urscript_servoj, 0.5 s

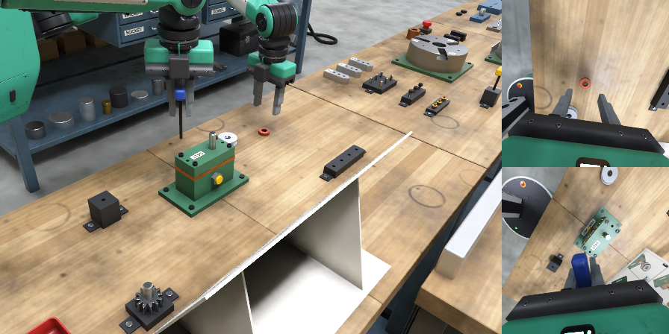R joints 123 0 -110 76 -53 81 123, 570 107 198, 0 0 -100, 82 57 0, 17. L joints 117 59 -120 93 103 -83 -74, 604 418 82, 0 0 -100, 97 -24 0, 50. Torso joints 533. Camera 984 -468 580, -34 74 -58, 88 46 7
servoj([2.1445, -0.0053, -1.9227, 1.3323, -0.9261, 1.4094, 2.1436]) # right
rq_move(215) # right
servoj([2.0438, 1.0281, -2.0994, 1.6283, 1.8046, -1.4417, -1.2886]) # left
rq_move(139) # left
set_torso([0.533])

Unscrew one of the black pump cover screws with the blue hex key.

servoj([2.1757, -0.0219, -1.9960, 1.3473, -0.8686, 1.3525, 2.5424]) # right
rq_move(255) # right
